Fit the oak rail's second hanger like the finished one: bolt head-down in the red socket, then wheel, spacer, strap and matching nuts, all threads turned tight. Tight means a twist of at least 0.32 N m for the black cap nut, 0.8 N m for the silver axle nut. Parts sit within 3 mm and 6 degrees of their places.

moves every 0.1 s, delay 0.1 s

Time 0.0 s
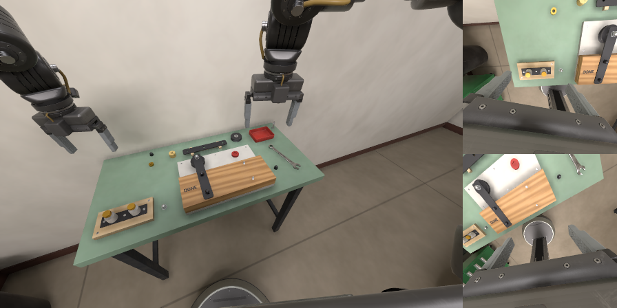C544 R527562346500600500600500508110e579490312 L396579338500600500600500508110e374499281

hold
B504500499
B516500497
B531500495
B545500493
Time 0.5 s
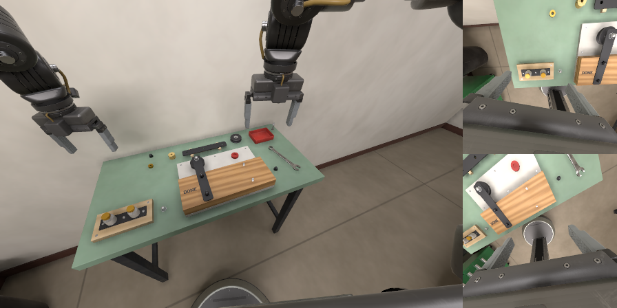C544 R527561347500600501600500508110e579490314 L396578338500600501600500508110e374499282

B553500491
B556499490
B554499491
B547500494
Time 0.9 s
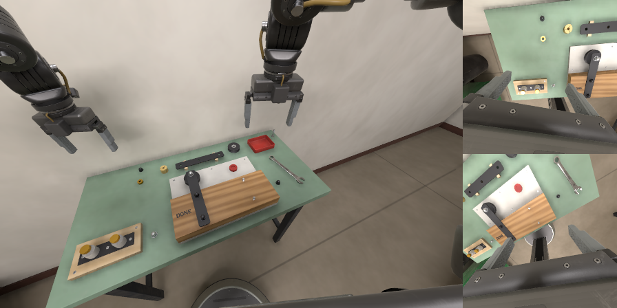C544 R527562346500600500600500508110e579490308 L397579337500600500600500508110e374499276

B537500496
B522500496
B507500500
B500500510
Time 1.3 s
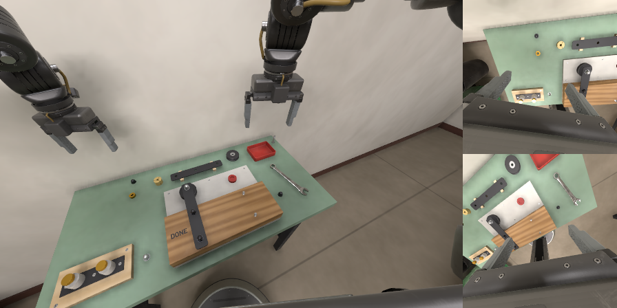C544 R527562346500600500600500508110e579490311 L397579337500600499600500508110e374499279

B499500523
L499499497 B500500538
R497501502 L497502501 B500500550
B500500560
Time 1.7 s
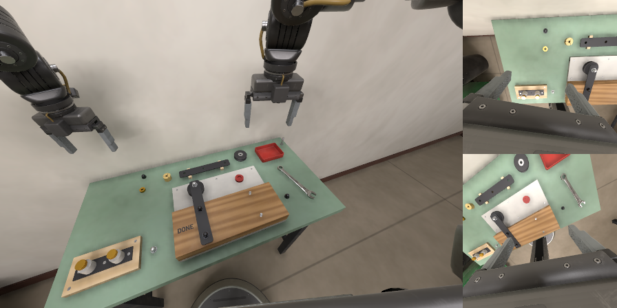C544 R526561347500600500600500508110e580490311 L396579338500600500600500508110e374499284

R497500501 B500500567
L499498497 B500500572
B500500575
L500499498 B500500575
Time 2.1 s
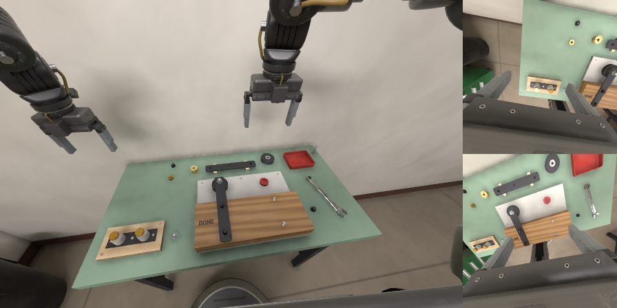C544 R526562347500600500600500508110e581490310 L396579337500600500600500508110e376499284

B500500572
B500500567
B500500560
B500500550
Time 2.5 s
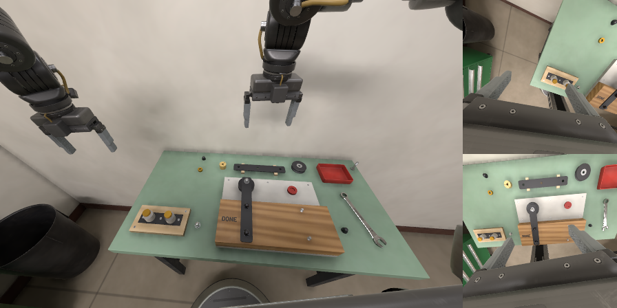C544 R526562347500600500600500508110e581490310 L396579337500600500600500508110e375499283

L502499500 B500500539
R502500499 B500500525
B500500512
R503500501 L503500502
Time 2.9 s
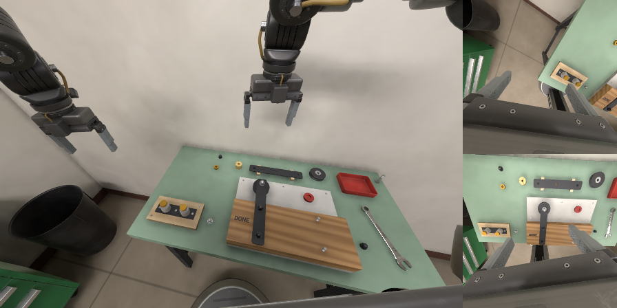C544 R526562346500600500600500508110e579490312 L396579338500600500600500508110e374499281

R503500500
hold
hold
L499500499
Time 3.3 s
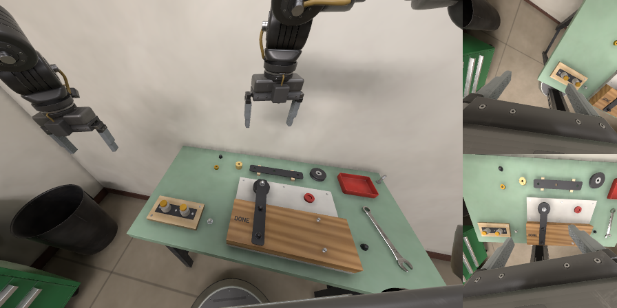C544 R527562346500600500600500508110e579490312 L396579338500600500600500508110e374499281

hold
hold
hold
R508500500501499500460e506496495
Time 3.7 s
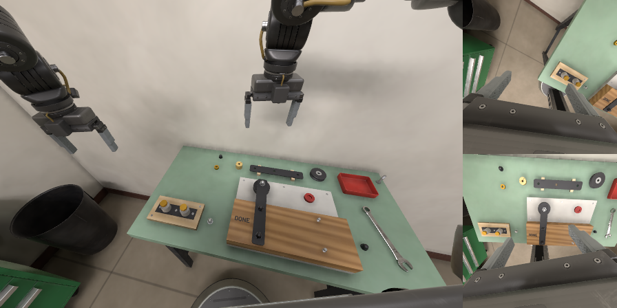C544 R527562346500600500600500508110e579490312 L396579338500600500600500508110e374499280

R518500501501498500460e513491489
R536499503502497500460e526488481
R553499504503496501460e540492479
R563500505503495501460e548499480
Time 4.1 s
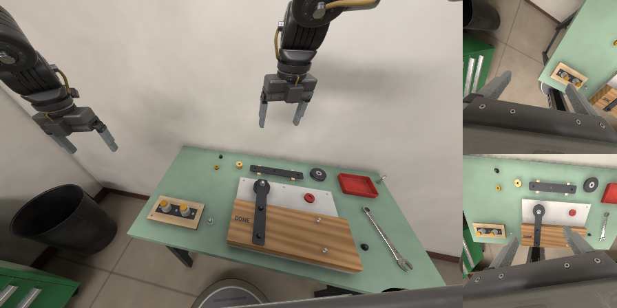C544 R537561347500600502599500511083e585487308 L397579338500600500600500508110e374499280

R566500506503495501460e548504481
R565500506503495500463e545507480
R563500506503495500500e542508479
R563500505503495500500e539509478
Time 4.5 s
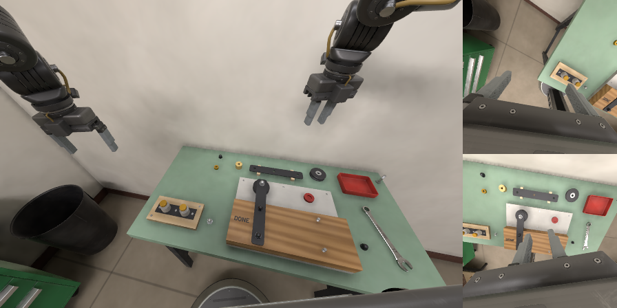C544 R564562350498600506598501519025e604488299 L396579338500600500600500508110e374499280

R564499505504495500500
R565500506504495500500
R566504506503495500500
R565517506503495500500e531519484
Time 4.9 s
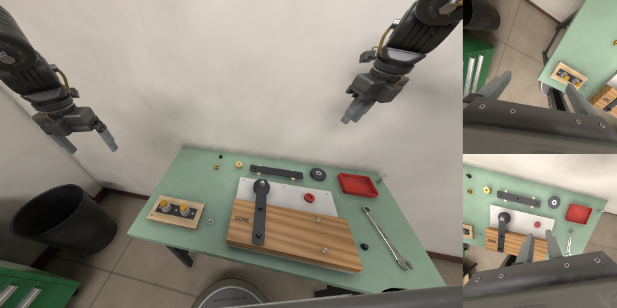C544 R588562352496599511597501525024e621493291 L396579338500600500600500508110e374499281

R565530506503495500500e534529487
R565542506503495500500e535537490
R566549506503495500500e532540491
R566552507504495500500e529543493
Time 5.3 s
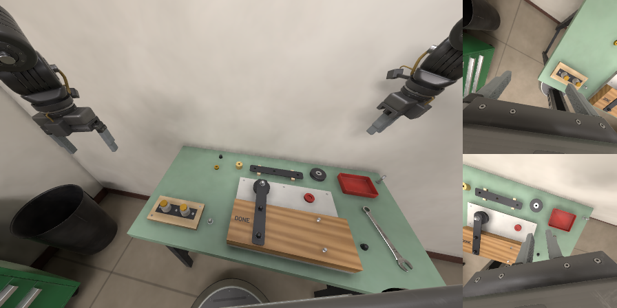C544 R615573354494599514594501533024e635504285 L397579338500600500600500508110e374499281

R565551507504495501500e526547495
R564550506503495501500e520547499
R564551506503495500500e513544504
R565552506504495500500e507540511
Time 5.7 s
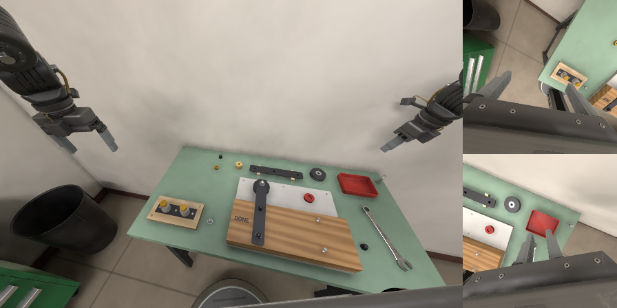C544 R645597357490598518591501541024e645523283 L396579338500600500600500508110e374499281

R563551507504495501500e500537517
R554550506503496501500e495536523
R540548504503497500500e491537524
R522542503
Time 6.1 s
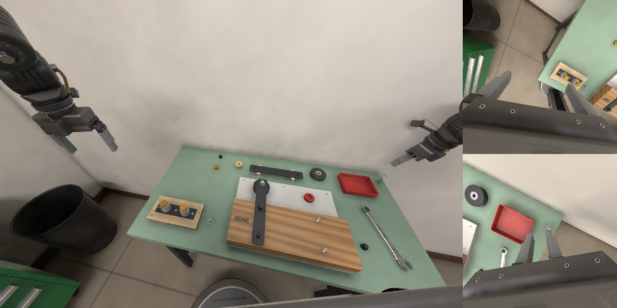C544 R669618359487597522588501547024e646539290 L396579338500600500600500508110e374499280

R508534502
R500522502
R499510501
R500503501
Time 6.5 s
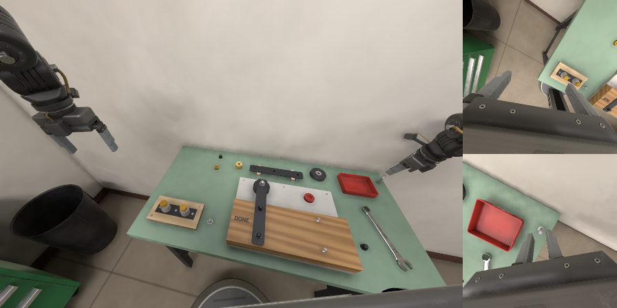C544 R673631360487597523588500548024e644549295 L396579338500600500600500508110e374499280

R500501501
hold
hold
R500506500
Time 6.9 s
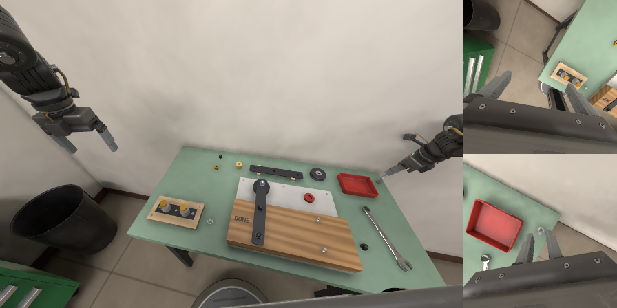C544 R673631360487597523588500548024e644549295 L396579338500600500600500508110e374499280

R500513500
R500521500
R500524500
R500519500
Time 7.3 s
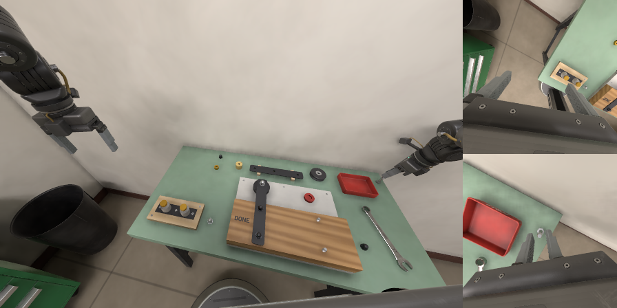C544 R673638360487597523588500548024e644552296 L396579338500600500600500508110e374499281

R500510500
R500504500
hold
hold
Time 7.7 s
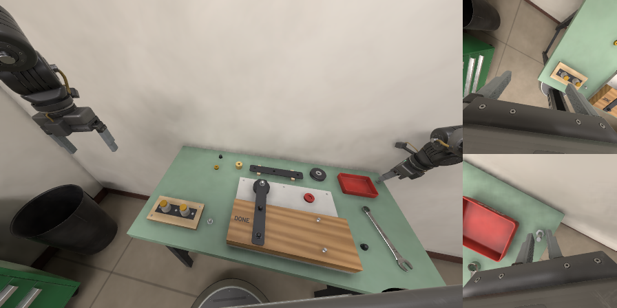C544 R673642360487597523588500548024e643555296 L396579338500600500600500508110e374499281

R500500500500499500476
hold
hold
hold
hold
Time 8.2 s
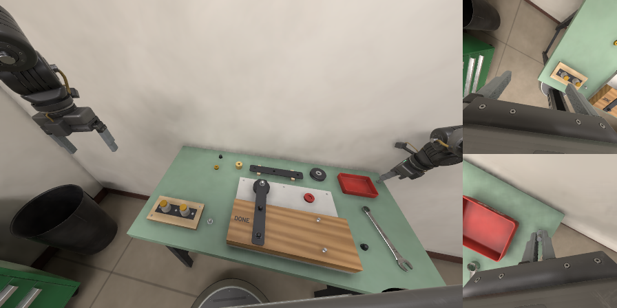C544 R673642360487597523587500549008e643556297 L396579338500600500600500508110e374499280

hold
hold
R500499499
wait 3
R500492500
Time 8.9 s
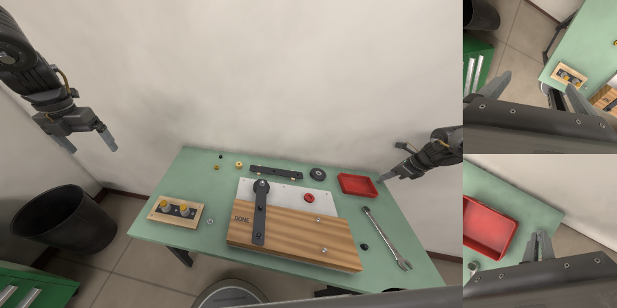C544 R673642360487597523587500549008e643555296 L396579338500600500600500508110e374499281

R500482500
R500467500
R499457499
R495459498
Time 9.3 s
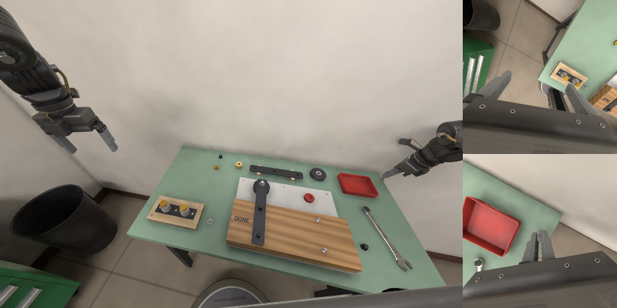C544 R673635360487596523587500549008e644551295 L396579338500600500600500508110e374499280

R489470497
R473485493499498500500
R455495488499496500500e519496465
R443499485500496500500e518500464
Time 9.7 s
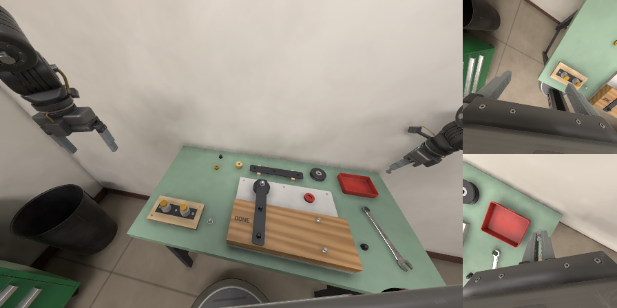C544 R670622359488597523587500549008e647544289 L397579338500600500600500508110e374499281

R438499483500496501500e514502470
R435499483500495501500e509505480
R435500484500495501500e505503488
R435501483500496501500e502499494
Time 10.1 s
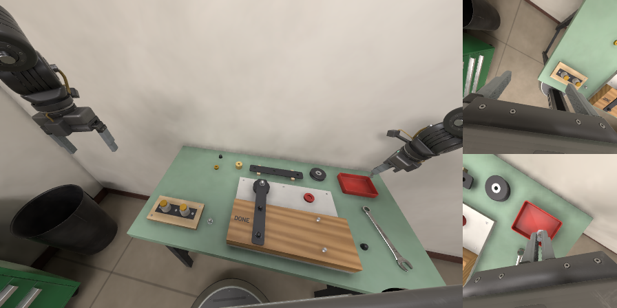C544 R643621352487597522584499555008e653545277 L396579338500600500600500508110e374499281

R435501483500496501500e498498503
R435500483499495501500
R434500483499495501500
R435501483499495501500
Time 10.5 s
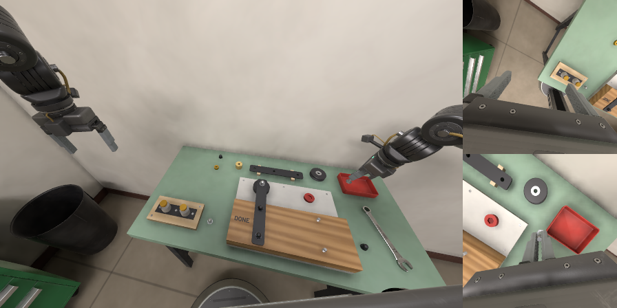C544 R619622346486597521581499559008e653544277 L396579338500600500600500508110e374499281

R435501483500496501500
R442501484499496501500e483490530
R451501487499496501500
R468503492
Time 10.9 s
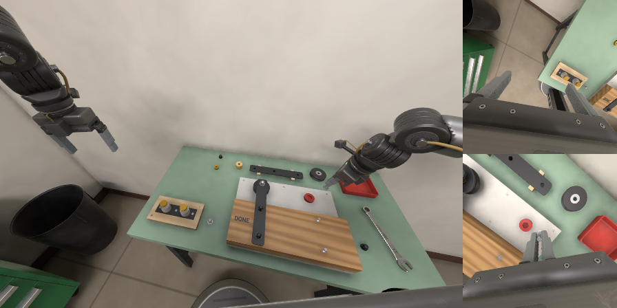C544 R590622338484597520576499564008e648542287 L396579338500600500600500508110e374499280

R484507495
R495517498
R499525500
R501522500
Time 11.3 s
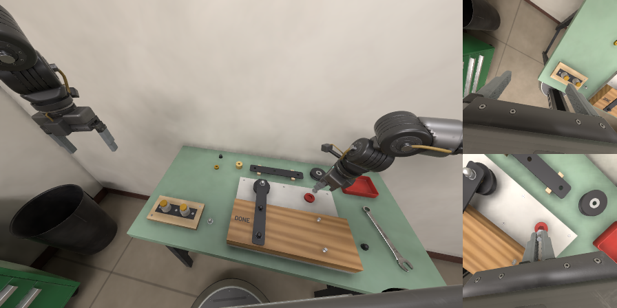C544 R582625336483597519575500566008e644541294 L397579338500600500600500508110e374499280

R500512500
R500505500
hold
hold
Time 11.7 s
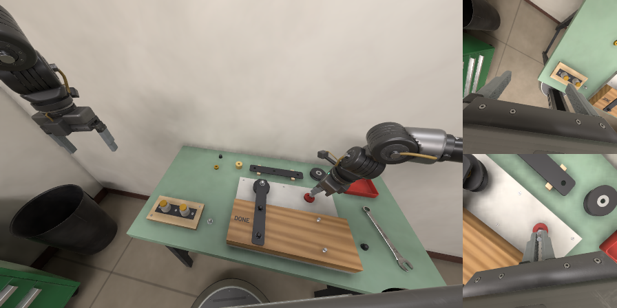C544 R582631336483597519575500566008e644545294 L396579338500600500600500508110e374499280

hold
hold
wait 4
R499501500
R498503500
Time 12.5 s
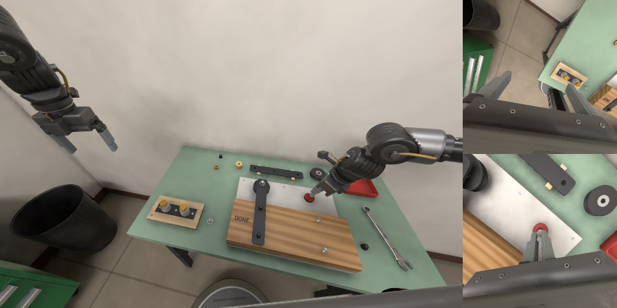C544 R582631336483597519575500566008e644545295 L396579338500600500600500508110e374499280

R498506500
R499509500
R500509500
R500508500
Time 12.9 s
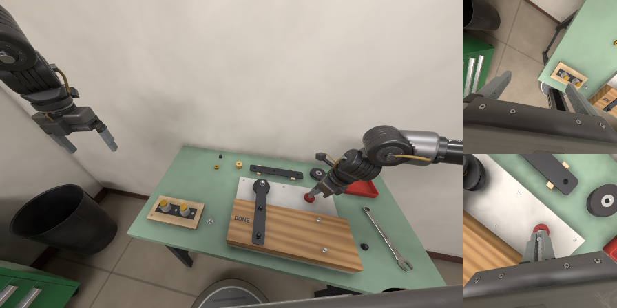C544 R581634336483597519575500566008e643546296 L396579338500600500600500508110e374499280

R500505500
hold
R500501500
hold
hold
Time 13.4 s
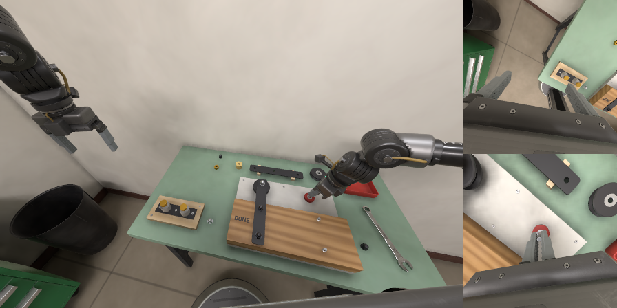C544 R581636336483597519575500566008e643547296 L396579338500600500600500508110e374499281

hold
R500501500500500500515
hold
hold
hold
